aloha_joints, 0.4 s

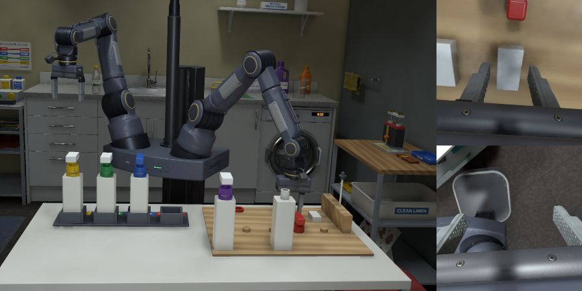R joints -2 -10 6 111 -19 83 11, 307 -258 357, 0 0 -100, 0 -100 0, 110. L joints 55 33 -20 97 8 33 -46, 210 604 39, 0 -1 -100, 50 -87 1, 48. Torso joints 578. Base. Camera 1867 1034 635, -90 -38 -22, -40 91 5
[0.958, 0.573, -0.347, 1.691, 0.132, 0.581, -0.800, 0.43, -0.035, -0.172, 0.102, 1.930, -0.331, 1.440, 0.190, 1.00, 0.578, 0.000, 0.000, 0.000]

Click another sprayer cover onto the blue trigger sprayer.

[0.979, 0.610, -0.329, 1.684, 0.147, 0.545, -0.814, 0.00, -0.036, -0.172, 0.103, 1.930, -0.332, 1.440, 0.191, 1.00, 0.578, 0.000, 0.000, 0.000]
